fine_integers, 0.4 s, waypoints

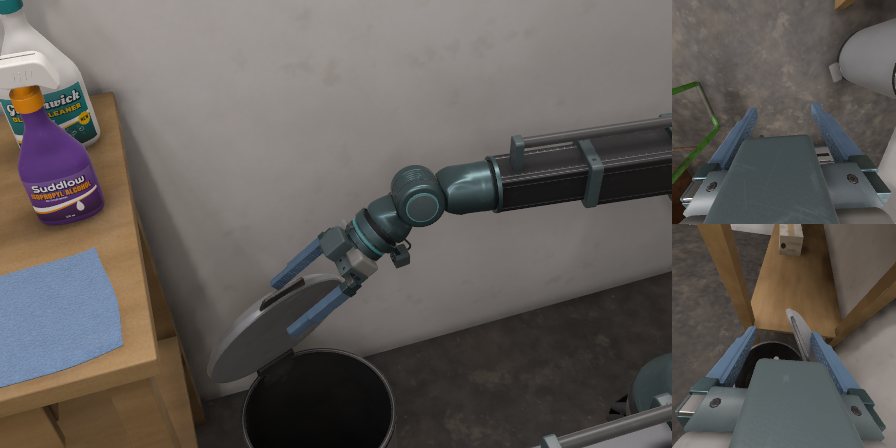R 836 -248 594, 81 3 -58, 3 -100 0, 80. L 793 170 494, 0 0 -100, 0 -100 0, 80. Camera 915 521 1508, -14 -69 -71, -96 27 -7
83557,-24830,59422,-27788,-477,-14329,8000,79285,16964,49407,-31405,2,-16,8000

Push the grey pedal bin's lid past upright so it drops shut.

80738,-17513,58315,-28164,-529,-13528,8000,79285,16958,49447,-31410,1,-33,8000
